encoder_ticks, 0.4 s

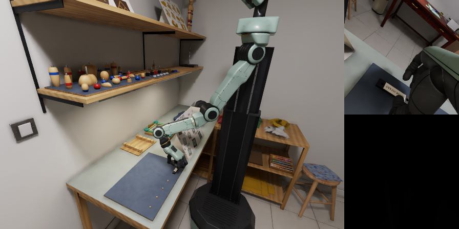R joints 50 26 50 22 -106 -143, 396 -286 36, 1 0 -100, -5 100 0, 23, tips 23 27 129, 23 86 130, 7 53 89, -13 49 80. Torso joints 820. Base. Camera 1148 77 741, -82 -44 -38, -48 87 3
2619,2340,2620,2303,845,423,23,23,27,129,23,86,130,7,53,89,-13,49,80,820,0,0,2048

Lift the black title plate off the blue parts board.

2618,2354,2570,2299,879,410,19,22,31,128,23,83,130,7,53,89,-13,49,80,820,0,0,2048
